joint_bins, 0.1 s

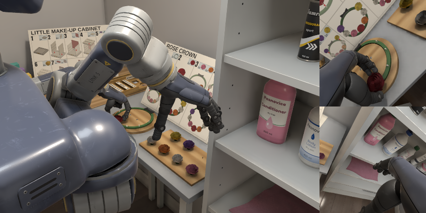R joints -62 97 23 127 -112 -111 -48, 300 -210 337, 0 0 -100, 91 -42 0, 96, tips 15 -12 123, 21 106 124, 4 106 125, -13 107 122, -28 104 102. L joints 63 65 -79 84 67 -63 -8, 557 308 46, -4 4 -100, -92 40 5, 41, tips 15 -16 125, 24 -72 126, 6 -74 126, -10 -43 56, -22 -41 51. Torso joints 520. Base. Camera -132 -530 678, 66 59 -48, 67 -75 0

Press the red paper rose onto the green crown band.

128 128 128 128 128 128 128 255 128 128 128 128 128 128 128 128 128 128 128 128 128 128 128 127 128 128 128 128 128 128 137 128 131 127 128 123 127 128 124 127 128 129 130 128 129 129 128 128 128 128
